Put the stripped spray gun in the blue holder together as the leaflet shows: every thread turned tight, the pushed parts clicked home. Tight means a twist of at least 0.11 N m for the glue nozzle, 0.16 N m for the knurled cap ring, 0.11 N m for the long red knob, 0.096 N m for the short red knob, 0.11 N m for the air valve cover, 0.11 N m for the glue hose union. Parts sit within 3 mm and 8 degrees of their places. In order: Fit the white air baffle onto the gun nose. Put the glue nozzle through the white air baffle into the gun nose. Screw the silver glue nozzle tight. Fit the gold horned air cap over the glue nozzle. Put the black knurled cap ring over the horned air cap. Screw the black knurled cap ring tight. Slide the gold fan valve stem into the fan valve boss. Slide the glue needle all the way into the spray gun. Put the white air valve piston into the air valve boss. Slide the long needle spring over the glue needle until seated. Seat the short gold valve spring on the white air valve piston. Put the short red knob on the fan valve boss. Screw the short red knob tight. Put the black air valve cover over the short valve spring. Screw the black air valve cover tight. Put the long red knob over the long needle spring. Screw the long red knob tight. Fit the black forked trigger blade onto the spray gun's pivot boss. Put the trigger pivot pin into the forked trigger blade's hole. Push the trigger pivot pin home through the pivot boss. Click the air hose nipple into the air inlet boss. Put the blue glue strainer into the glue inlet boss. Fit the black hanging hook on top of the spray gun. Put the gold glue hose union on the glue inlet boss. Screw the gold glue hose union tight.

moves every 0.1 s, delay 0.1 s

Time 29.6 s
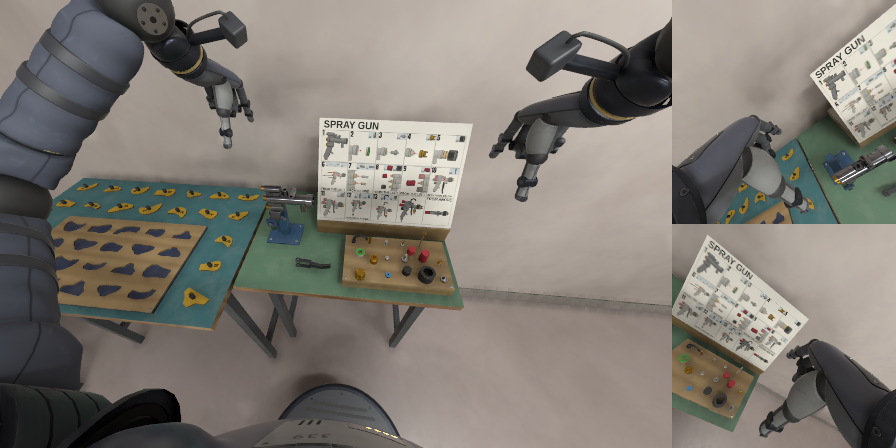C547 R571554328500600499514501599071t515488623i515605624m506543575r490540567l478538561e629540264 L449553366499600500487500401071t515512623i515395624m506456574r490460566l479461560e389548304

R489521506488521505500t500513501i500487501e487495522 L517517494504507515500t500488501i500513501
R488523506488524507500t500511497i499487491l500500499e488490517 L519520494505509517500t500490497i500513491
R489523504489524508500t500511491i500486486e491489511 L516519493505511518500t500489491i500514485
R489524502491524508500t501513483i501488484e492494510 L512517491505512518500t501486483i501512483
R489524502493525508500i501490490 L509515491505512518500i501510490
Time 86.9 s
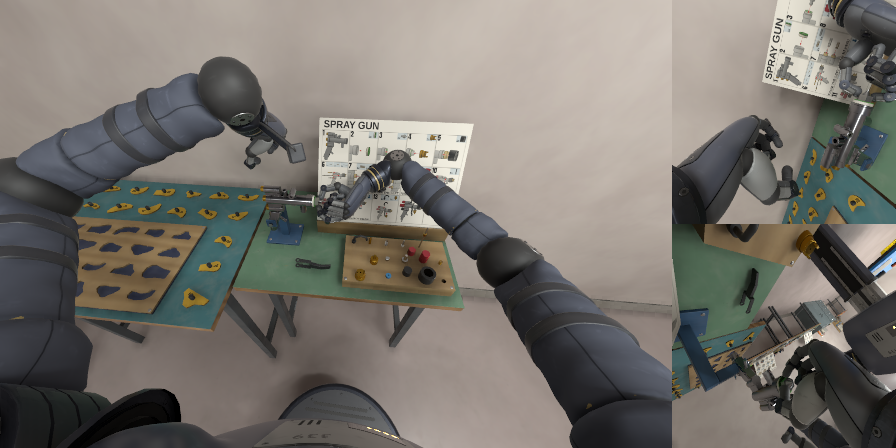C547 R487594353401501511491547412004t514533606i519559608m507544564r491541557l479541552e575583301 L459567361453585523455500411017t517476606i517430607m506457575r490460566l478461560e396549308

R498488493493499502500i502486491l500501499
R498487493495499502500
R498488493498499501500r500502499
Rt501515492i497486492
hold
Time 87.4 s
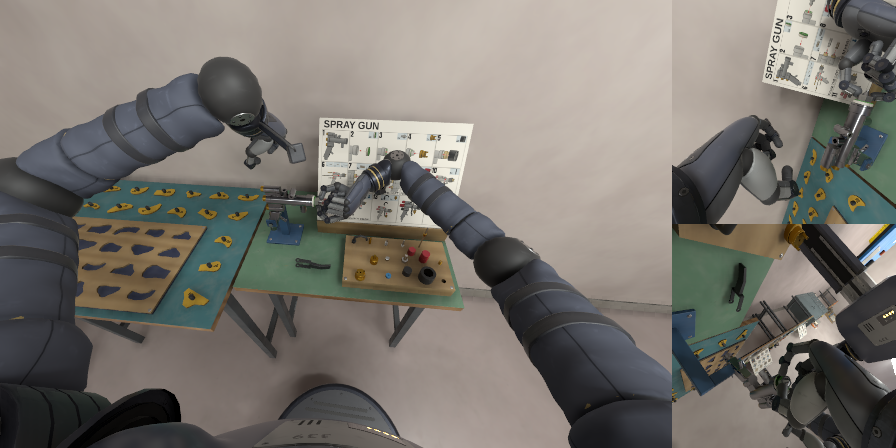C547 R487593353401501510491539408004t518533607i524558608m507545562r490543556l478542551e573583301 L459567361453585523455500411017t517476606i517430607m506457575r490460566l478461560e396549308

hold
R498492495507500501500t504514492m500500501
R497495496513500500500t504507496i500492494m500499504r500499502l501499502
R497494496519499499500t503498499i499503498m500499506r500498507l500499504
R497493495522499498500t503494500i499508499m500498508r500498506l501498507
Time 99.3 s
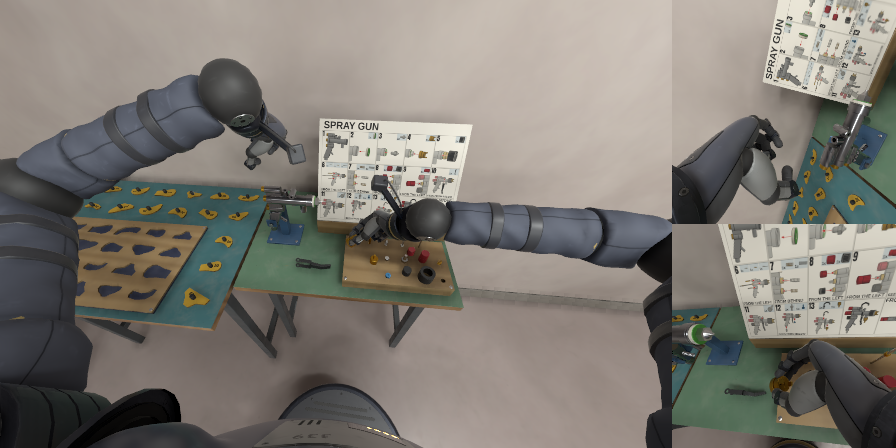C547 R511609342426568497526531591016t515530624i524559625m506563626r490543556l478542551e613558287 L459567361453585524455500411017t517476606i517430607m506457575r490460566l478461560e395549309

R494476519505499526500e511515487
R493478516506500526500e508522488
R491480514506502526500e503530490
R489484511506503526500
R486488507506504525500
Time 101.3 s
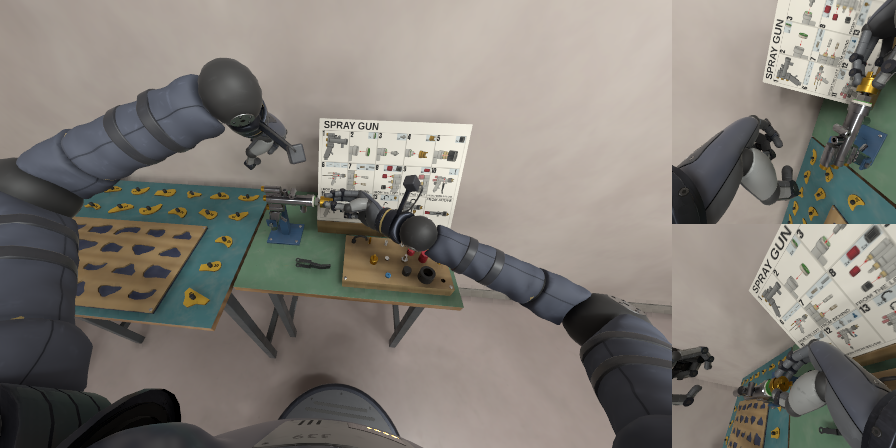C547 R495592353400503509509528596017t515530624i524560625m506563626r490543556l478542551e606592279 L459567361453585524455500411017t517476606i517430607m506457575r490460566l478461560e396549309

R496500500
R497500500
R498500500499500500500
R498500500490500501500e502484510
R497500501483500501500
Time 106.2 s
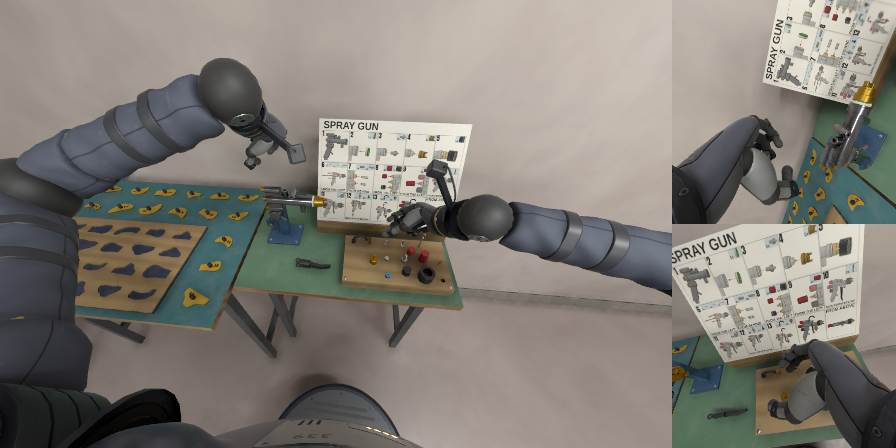C547 R538604338437577512550527582050t515514624i524579625m506579625r490541566l479539559e625556271 L459567361453585524455500411017t517476606i517430607m506457575r490460566l478461560e396549309

R539519478492506474500e500491500
R537520480492506473500e497492506
R531522483493506474500
R523524487493505475500
R515525491494505478500
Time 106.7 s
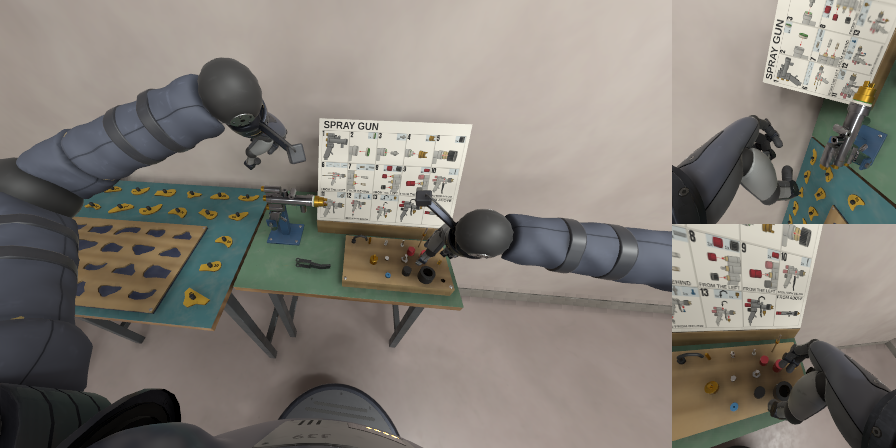C547 R558616327480598505567510573050t515514624i524579625m506579625r490541566l479539560e623553275 L459567361453585524455500411017t517476606i517430607m506457575r490460566l478461560e396549309

R507523496495504481500
R502519498497503487500
R500513499499501494500
R500507500
R500503500
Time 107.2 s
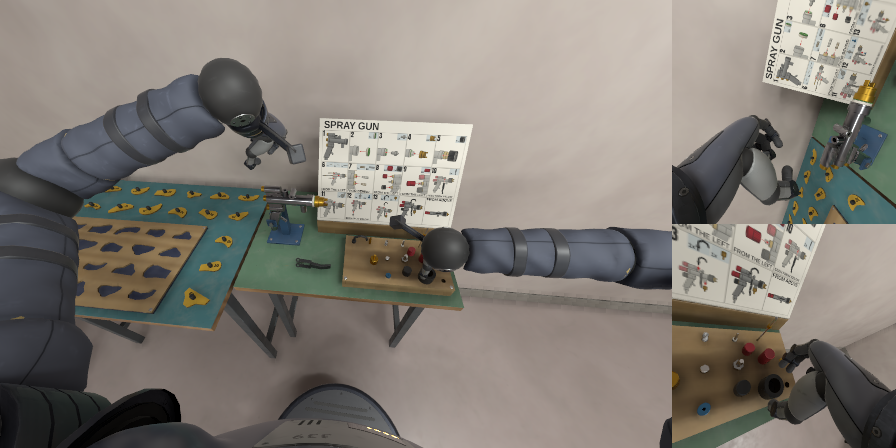C547 R560625325500600500572500570050t515514624i524579625m506579625r490541566l479539560e617557282 L459567361453585524455500411017t517476606i517430607m506457575r490460566l478461560e396549309

R500501499
hold
R500500500
hold
hold
R500506500
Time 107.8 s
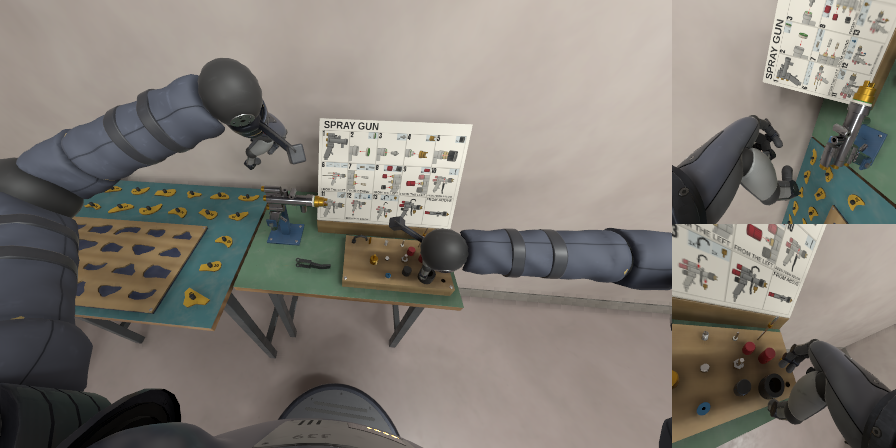C547 R560625325500600500571500570050t515514624i524579625m506579625r490541566l479539560e617557283 L459567361453585524455500411017t517476606i517430607m506457575r490460566l478461560e396549309

R501511500e497502502
R501513499
R500511500t500504500i500496500m500496500
R500509500t500505500
R500506500i500496500m500495500
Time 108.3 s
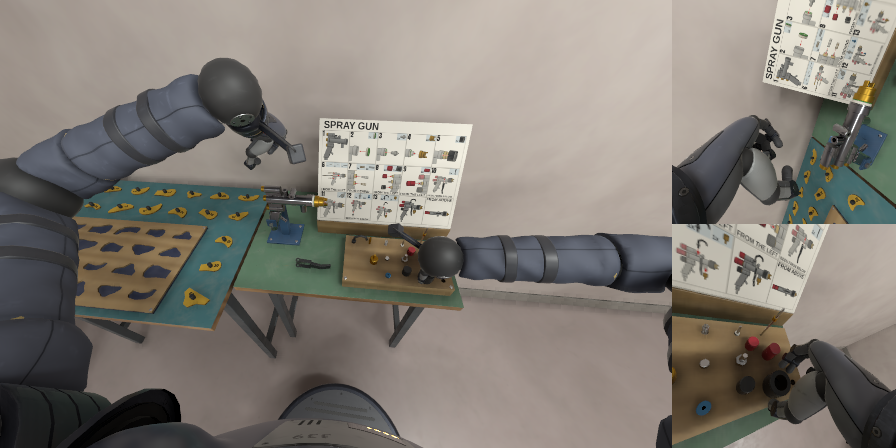C547 R561631325500600500571500570045t515517624i524577625m506576625r490541566l479539560e616559283 L459567361453585524455500411017t517476606i517430607m506457575r490460566l478461560e396549309

R500504500t500504500i500496500m500496500
Rt500504500i500496500m500496500
Ri500496500m500496500
Rt500504500i500496500m500496500
Rt500499500m500501500
Rt500501500i500501500m500499500
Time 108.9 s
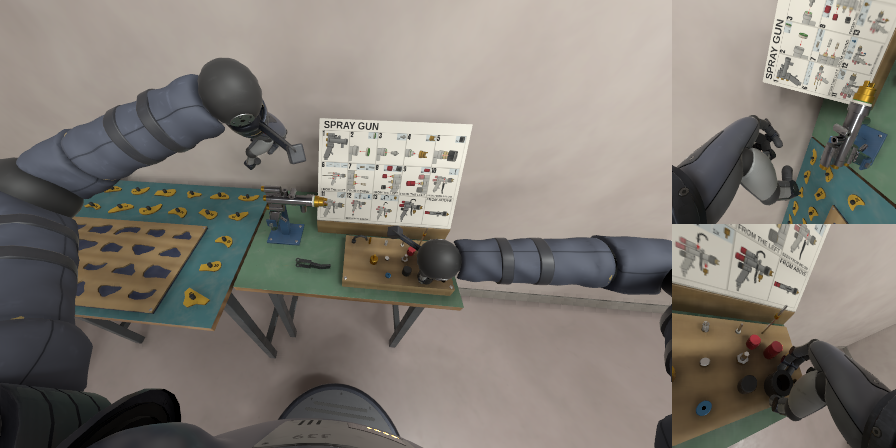C547 R561632325500600500571500570036t515521624i524571625m506571625r490541566l479539560e616560283 L459567361453585524455500411017t517476606i517430607m506457575r490460566l478461560e396549309

Rt501508499i500498500m500497499r500500499l500500499
Rt501515497i499495499m500493498r500500497l501500497
Rt501515497i499494499m500493498
Rt501515497i499492499m500491498r500500497l501501497
R500498500r500500497l501500497
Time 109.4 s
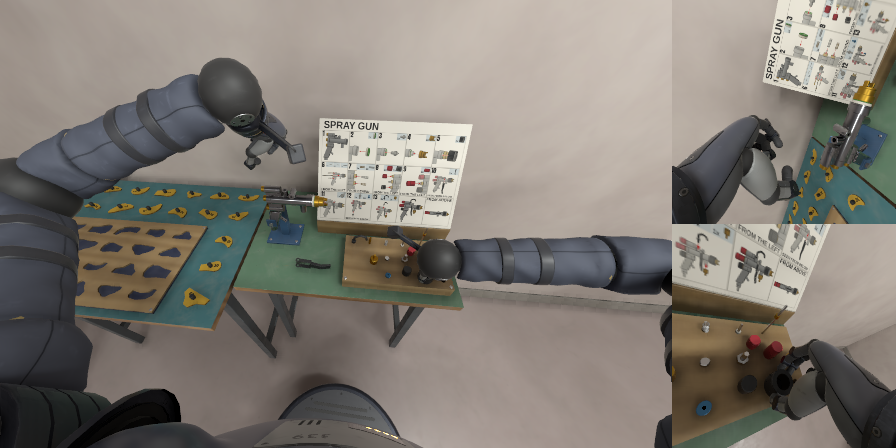C547 R561632325500600500571500570033t515523624i524571625m506571625r490541563l479539557e616560283 L459567361453585524455500411017t517476606i517430607m506457575r490460566l478461560e396549309

R500491500500500502500l500500498
R499483500501499506500t501516496i499492498r500500497l500500498
R495475500503496513500l500500498
R490470501505494519500r500501497l500501498
R484468503506493522500t501517496m500491497l500501498e519488473
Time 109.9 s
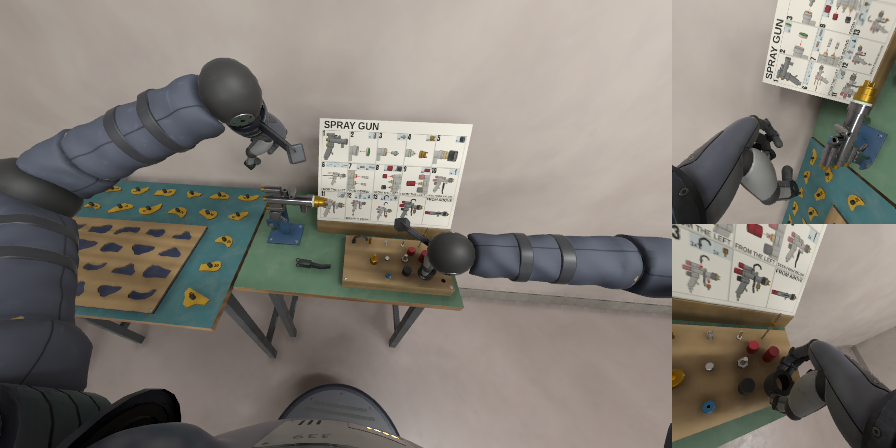C547 R559625326490599502569506572033t515523624i524570625m506570625r490541559l479540554e620557278 L459567361453585524455500411017t517476606i517430607m506457575r490460566l478461560e396549309

R477470506507493523500
R471472510508493523500r499501498l500501499
R468475513508493524500
R466477515508493524500
R466479518509494524500
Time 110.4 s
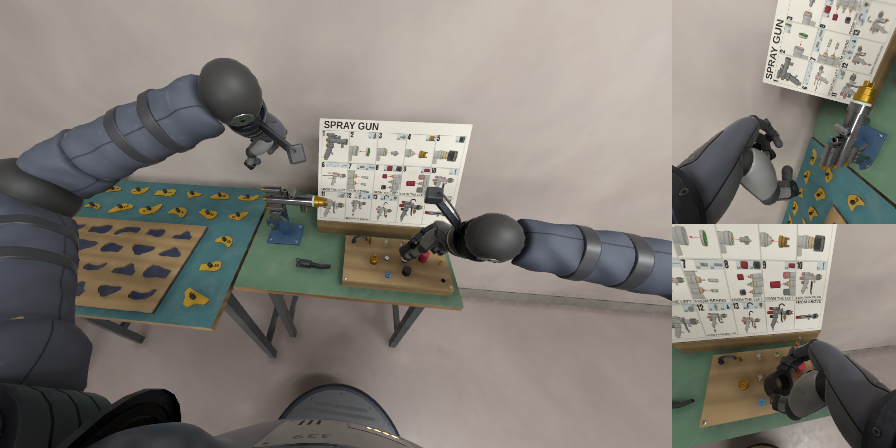C547 R543608331445583512551522583033t515523624i524570625m506570625r490542556l478541551e628556267 L459567361453585524455500411017t517476606i517430607m506457575r490460566l478461560e396549309

R466482520509494524500
R466485521509494524500e494513507
R466487522509495524500
R466489522509495524500
R467491521509495524500
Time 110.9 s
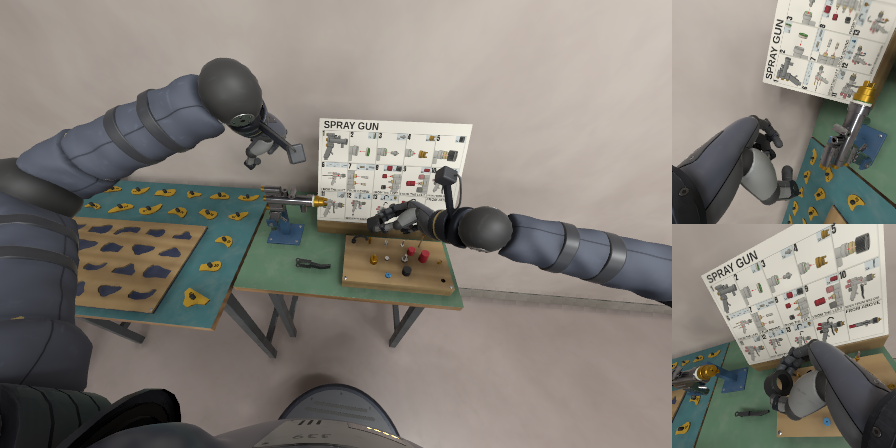C547 R524598341416553515532526591033t515523624i524570625m506570625r490542556l478541551e625562270 L459567361453585524455500411017t517476606i517430607m506457575r490460566l478461560e396549309

R467494519509495524500
R468498515508496523500
R471500512507497521500
R475502508506498517500
R479503504504499512500
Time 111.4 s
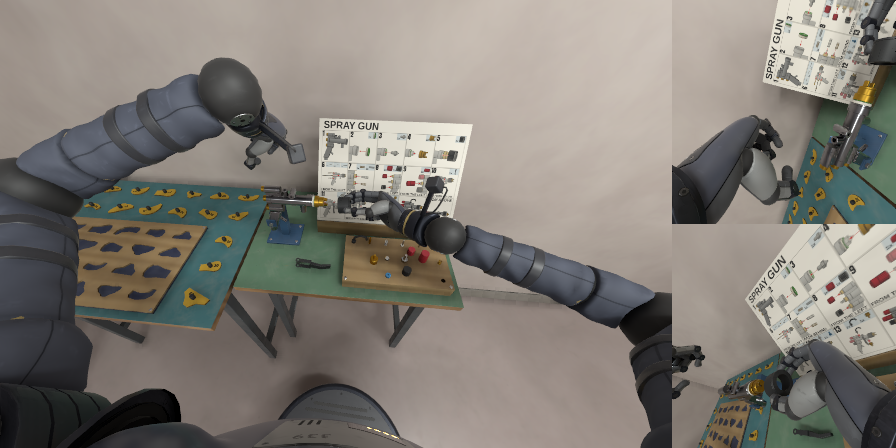C547 R507593351401511511514520597033t515523624i524570625m506570625r490542556l478541551e615584275 L459567361453585524455500411017t517476606i517430607m506457575r490460566l478461560e396549309

R485502502502500506500
R491500501
R495500500500500501500
hold
hold
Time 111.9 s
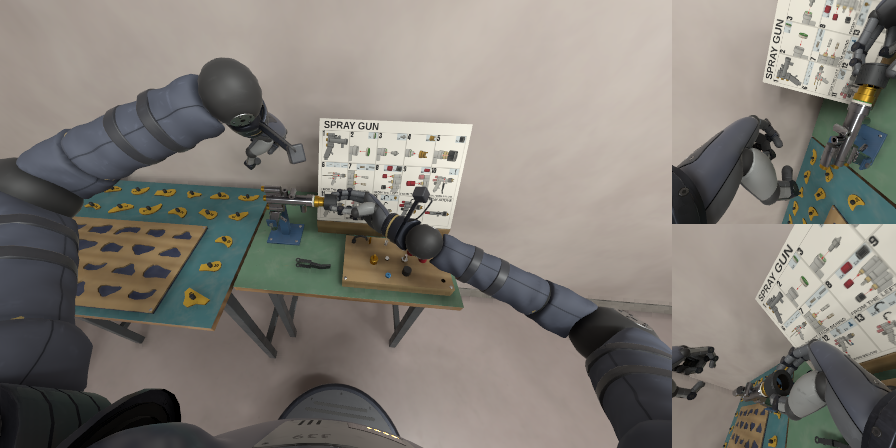C547 R499593352401499510510518598033t515523624i524570625m506570625r490542556l478541551e607596275 L459567361453585524455500411017t517476606i517430607m506457575r490460566l478461560e396549309

hold
R499500500
R497500500500501499500
R494500501
R492500501
R491499501
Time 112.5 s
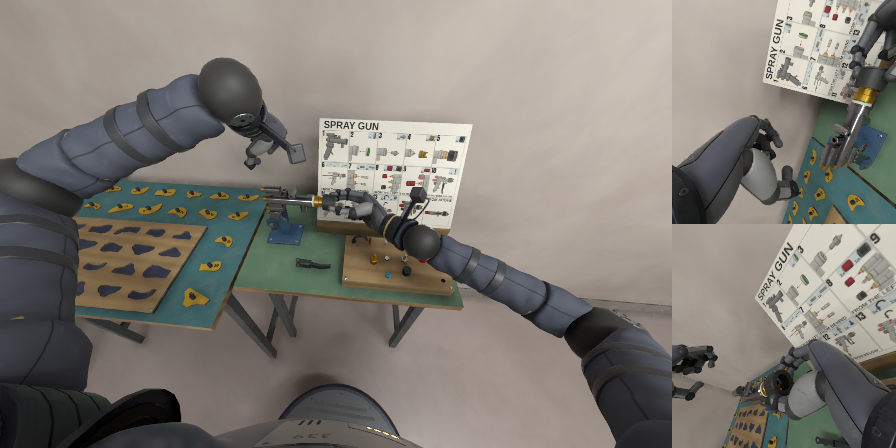C547 R498593352401500511511517598033t515523624i524570625m506570625r490542556l478541551e606596275 L459567361453585524455500411017t517476606i517430607m506457575r490460566l478461560e396549309

R491500501
R491500500
R491500500
R493499501
R496499501498500500500e499496505
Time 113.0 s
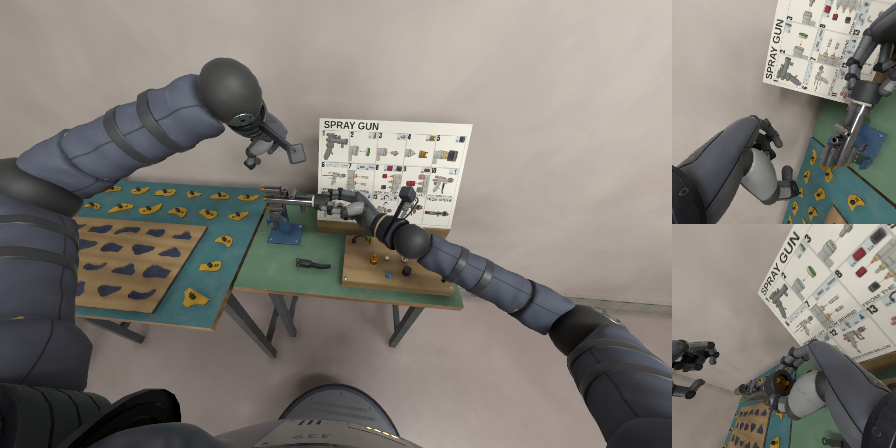C547 R493593353401500511511517598033t515523624i524570625m506570625r490542556l478541551e601599278 L459567361453585524455500411017t517476606i517430607m506457575r490460566l478461560e396549309

R497499500492500501500e503487509
R498500500486500502500
R498500500484500501500
R497500500488500500500
R498500500511500499500
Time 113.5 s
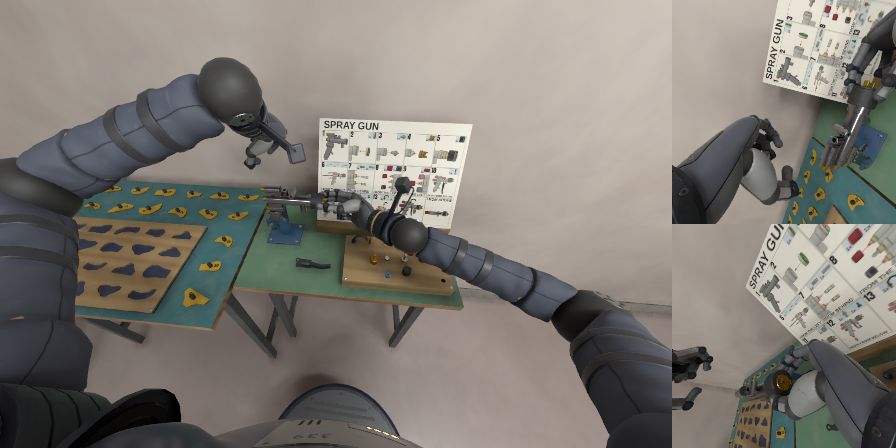C547 R491593353401500511511535593033t515523624i524570625m506570625r490542556l478541551e603592282 L459567361453585524455500411017t517476606i517430607m506457575r490460566l478461560e396549309

R499500500533500497500
R501500500529500497500
R500499500515500498500
R500499500506500500500t493517496m500493498r500501500l500501500
hold
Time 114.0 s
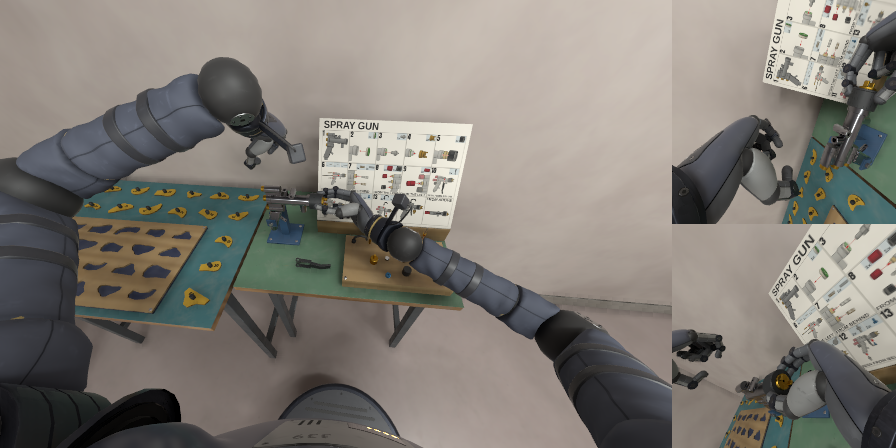C547 R491593353401501511511504599032t521522624i523570625m506569625r490542556l478541551e599603276 L459567361453585524455500411017t517476606i517430607m506457575r490460566l478461560e396549309

Rt492517495
hold
R500500500t491518495i500491498m501492497
R498500500500501499500t491519495
R496500501497501499500i499491498m501491497
R496499502479500501500t491519495
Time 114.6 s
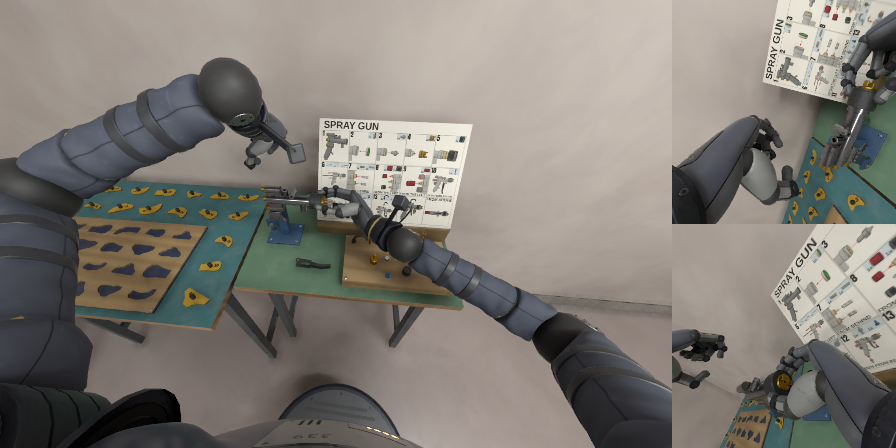C547 R490593353401500512512503599032t519523624i524570625m505569625r490543556l478542551e598604276 L459567361453585524455500411017t517476606i517430607m506457575r490460566l478461560e396549309

R496500501459500504500e516446532
R496502501454501504500e513440532
R497503500456501503500t501520495i499494498m500489496e506446526
R497503500457500503500
R497503500458500504500t504520496i499495499e494474515
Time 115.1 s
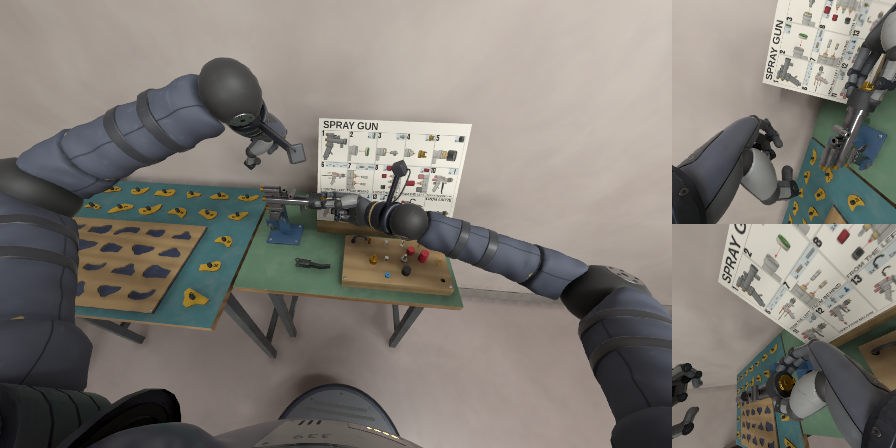C547 R490592354401501513510562578032t509522624i524568625m506571625r490543556l478542551e603581288 L459567361453585524455500411017t517476606i517430607m506457575r490460566l478461560e395549309

R497503500459500504500e488496510
R497503499455500504500t505520496
R497502499449500505500
R496501499445500506500t502511498i499497499m500495498
R496501498444500506500t499500500i500500499m500500501
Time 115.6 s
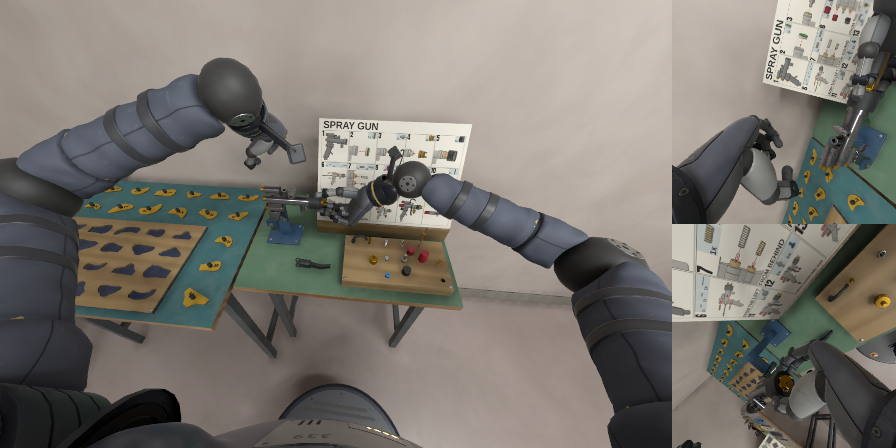C547 R490593354401502513503600505032t511522624i524568625m506570625r490543556l478542551e598574295 L459567361453585524455500411017t517476606i517430607m506457575r490460566l478461560e395549309

R497499498470500504500t499498500i500501500m500501500
R497498499515499499500t499497500i500503500m500503500
R498498499546499495500t500497500i500504501m500504500
R500498499556499493500t501496500i500506500m500505500r500499502l500499501e526495486
R501499499554499494500t503498500m500503500r500498504l501498505
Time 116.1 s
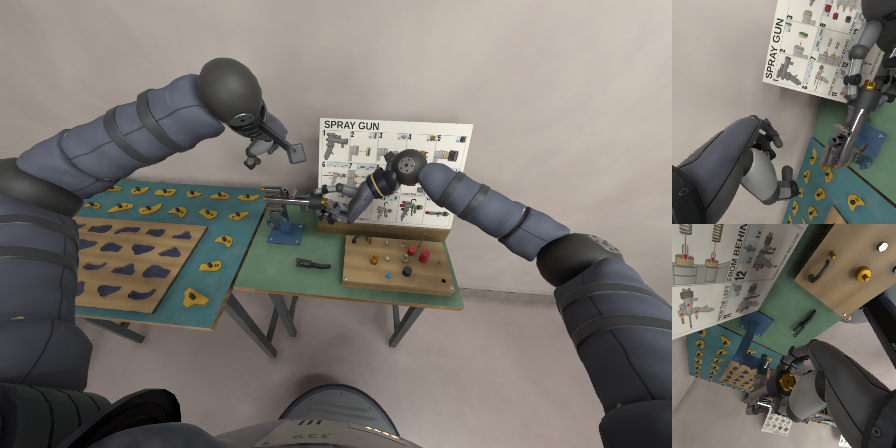C547 R489593354401502512502600502040t510518624i525572625m507575625r490543556l478542551e598574295 L459567361453585524455500411017t517476606i517430607m506457575r490460566l478461560e396549309

R501499500549499495500t504499500i499504500m500501500r500499503l500499503e517499489
R500500499544499495500r500499506l501498505e510519486
R499499498545499495500l501499504e499550477
R501501499548500496500r500499505
R502501501551500496500t501500500r500500502
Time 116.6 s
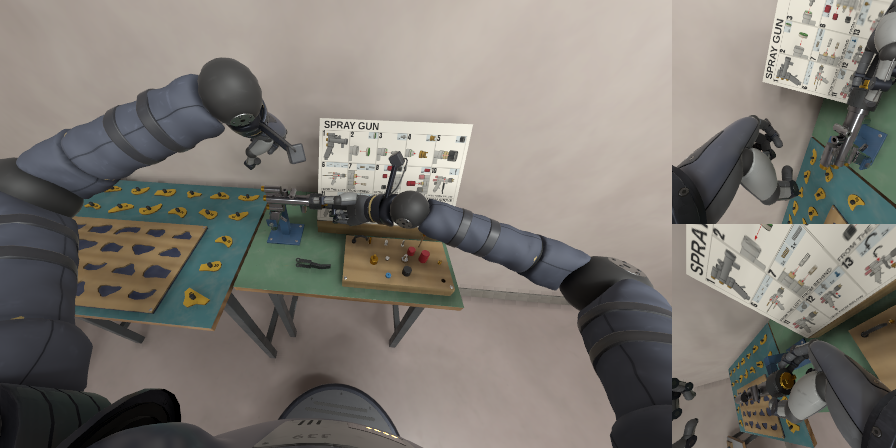C547 R489593353401503510509566575045t514517624i524576625m506577625r490541563l478539557e602584288 L459567361453585524455500411017t517476606i517430607m506457575r490460566l478461560e396549309

R501501501555500495500r500500502l500500501
R500501501557500495500t501505500i500496500m500495500
R500503500557500494500
R501504500557501494500t500505500i500496500m500495500
R501504501557500495500t499500500i500496500m500495500
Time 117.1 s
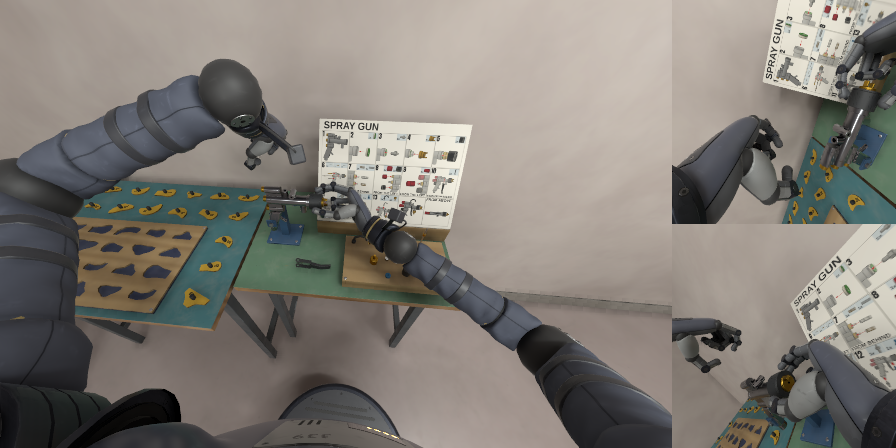C547 R489592353401503510509468594039t515520624i524574625m506573625r490540566l478539559e591612271 L459567361453585524455500411017t517476606i517430607m506457575r490460566l478461560e396549309

R501504501531500498500t500499500i500496500m500501500
R500502501485501503500i500496500m500501500
R500500500453501506500t500504500i500499500m500497499
R501499500443501507500t501511498i499496499m500493498r500500498l501500498
R501500500442501506500t501518496i499493498m499490497r500500497
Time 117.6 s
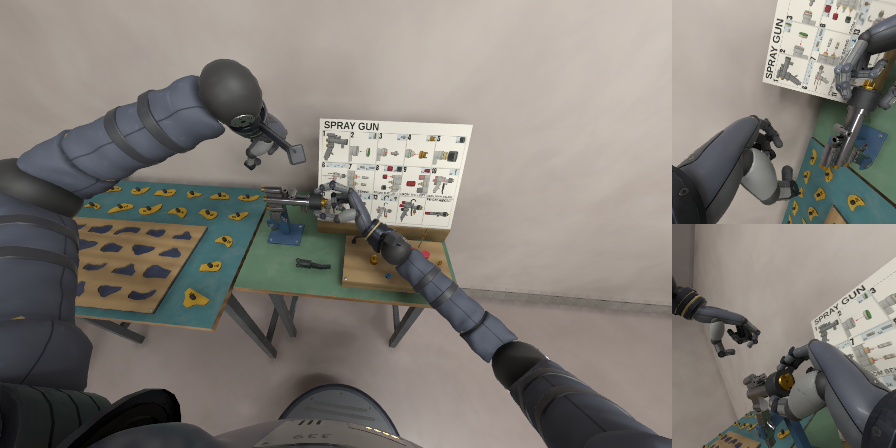C547 R489593353401501511509453588037t515520624i524570625m506572625r490540566l478539559e586617268 L459568361453585524455500411017t517476606i517430607m506457575r490460566l478461560e396549309

R500501501442501505500t503520496i499491498m499489497l501500497
R501501500444501505500t503519496i499491498m499488497r500500497
R501501500448501504500r500500497l501500498
R501501500451500504500m500488496l500500498
R501500501452500504500t500519495i498490498r500500497l500500498e498468520
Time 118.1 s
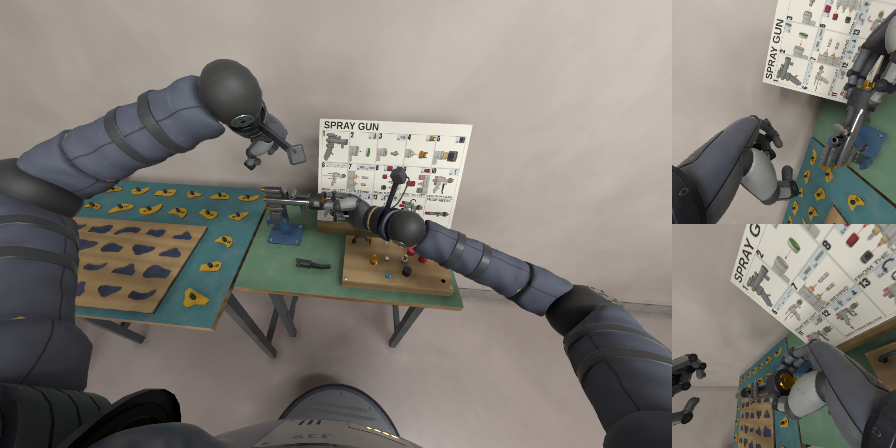C547 R489593353401501512510562578032t516523624i524570625m506570626r490540561l479539555e602585287 L459567361453585524455500411017t517476606i517430607m506457575r490460566l478461560e396549309

R501500501452501504500
R501500501450500505500i499491498m500489496r500501497l500501498
R501500501446500506500t500518496i499492498m500490497r500500498l500500498
R501500500443501507500t500508499i500497499m500496499r500500499l500500499
R501499500444501507500t501500500i500501500m499500500r500500502l500499501
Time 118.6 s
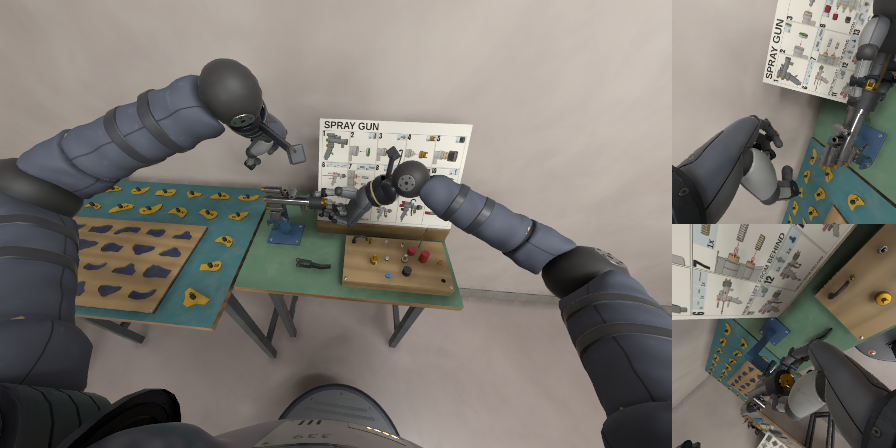C547 R490593354401502512503600503033t515522624i524569625m506570626r490541558l479540553e596579294 L459567361453585524455500411017t517476606i517430607m506457575r490460566l478461560e396549309

R501499500477500503500t501498500i500502500m500502500r500500502
R500499500524499498500t501497500i499503500m500502500
R501499500551499494500t501496500i499504500m500503500
R501499499558499494500t500496500i500505500m500505499r500500502l501500502
R500499499556499494500t500498500m500504499l501499502e522505484
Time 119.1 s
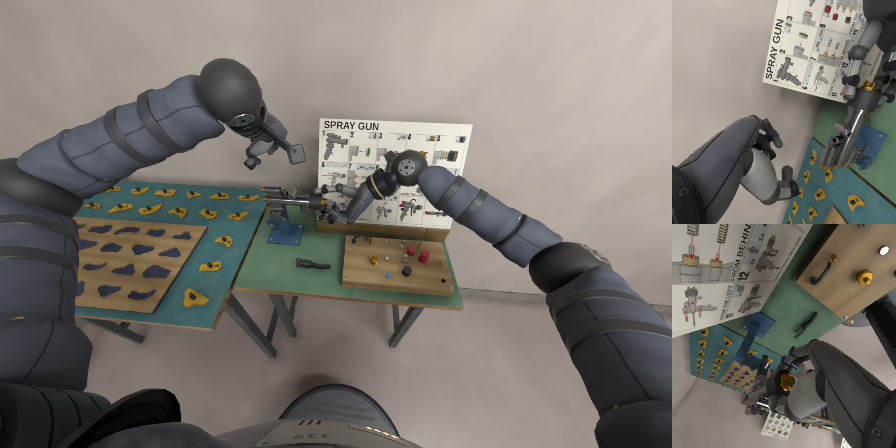C547 R490593354401502512502600495040t516519625i523573625m506573626r490540560l478539554e594579295 L459567361453585524455500411017t517476606i517430607m506457575r490460566l478461560e396549309

R499500499553499494500r500500502l500500502
R498499499551498495500t499500500r500500502l500500502e507530480
R499499498552498495500r500500502e495553471
R500500499553500495500m500499500r500500502l501500502
R501500500555500495500r500500502
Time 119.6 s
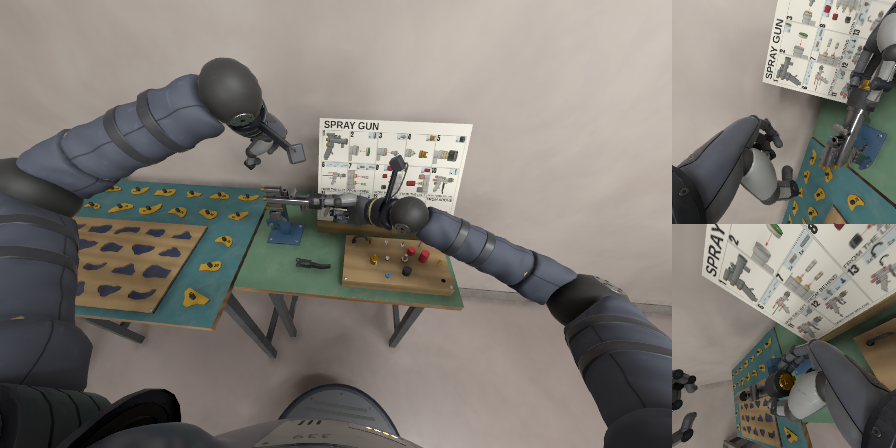C547 R489593353401502511510548587045t515516625i524576625m506577625r490540563l479539557e599598281 L459567361453585524455500411017t517476606i517430607m506457575r490460566l478461560e396549309

R500500500558500495500t500505500i500495500m500495500r500500503l500500502
R500501499558500495500
R500502499558500494500t500505500i500495500m500495500
R500502500558499494500t500500499i500495500m500495500
R500503500543500496500t500499500i500495500
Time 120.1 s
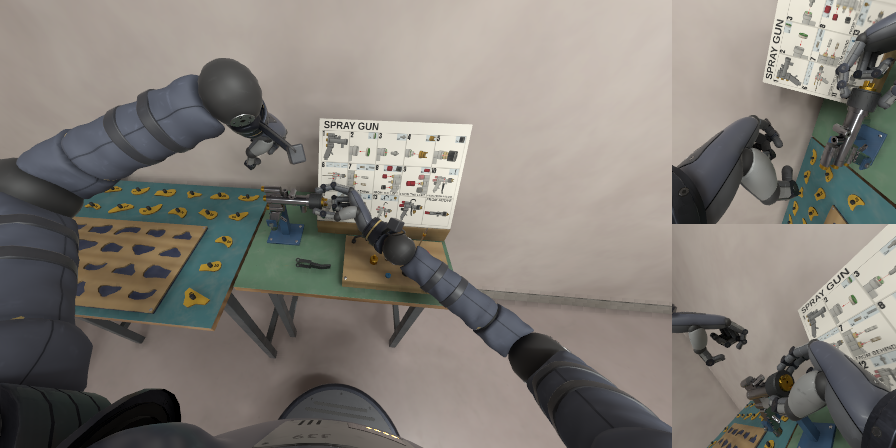C547 R490592353401502511509454589037t515520625i524571625m506572625r490540566l479539559e588615270 L459567361453585524455500411017t517476606i517430607m506457575r490460566l478461560e396549309

R500503501500501501500i500495500m500501500
R499501500461501505500t500506499i499497499m500498499r500500499
R500500499445501506500t501514497i499494498m500495498r500500497l500501498
R500500499442501507500t502521495i498490497m500491497l501500497
R500500500442501506500m500490497r500500497l501501497
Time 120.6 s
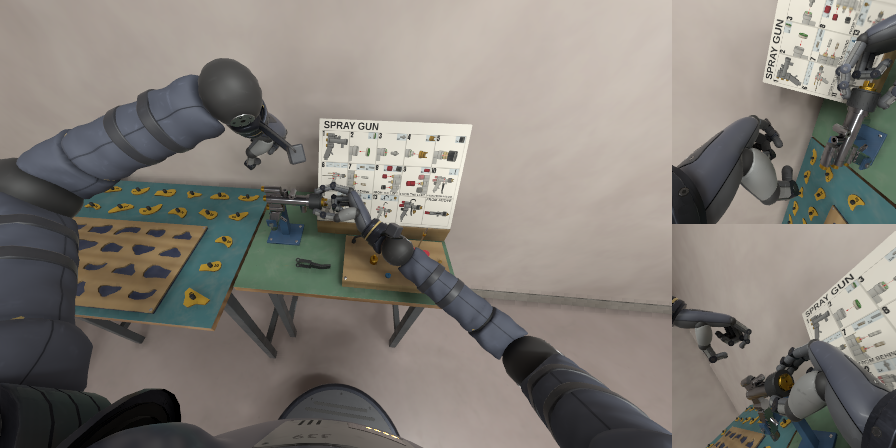C547 R489593354401502511510468594034t514521624i524570626m506570625r490540565l479539559e590614271 L459567361453585524455500411017t517476606i517430607m506457575r490460566l478461560e396549310

R501500500443501505500t503519496i498488497m500490497r500500497l501501497e525449534
R501500500444501505500r500500497
R501500500445501505500r500500497l500500498
R501499501445500505500r500500497l500500498
R501499501445500506500
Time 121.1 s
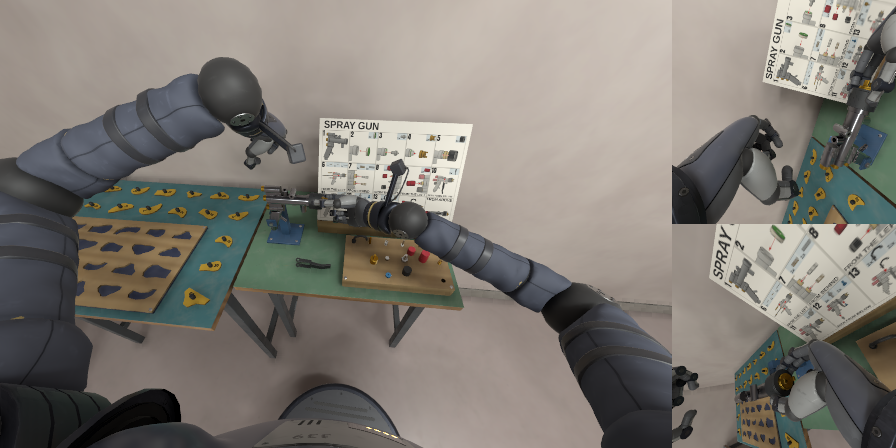C547 R489593353401501513510568572032t515522624i524569625m506569625r491540561l479540554e600590286 L459567361453585524455500411017t517476606i517430607m506457575r490460566l478461560e396549309

R501499501445501506500r500501497l500501498
R501499501444501506500e479487519
R501499502443500507500
R501499502447500507500r499501499l500501499
R501498502467500504500
